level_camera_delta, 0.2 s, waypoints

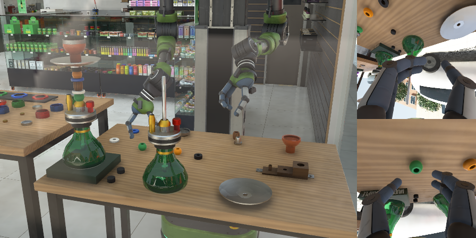R -150 515 1374, -3 91 -41, 98 -5 -18, 62, tips 0 -40 146, 12 39 146, -12 39 146. L 155 347 1186, -54 77 -35, 55 0 -83, 37, tips 0 62 146, 12 9 131, -12 6 136. Base. Camera 1277, 0 31 95, 100 0 0

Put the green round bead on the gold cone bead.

R501508500501500499491t500505499i500495500m500495500 L500500500500500500499t500500500i500500500m500500500
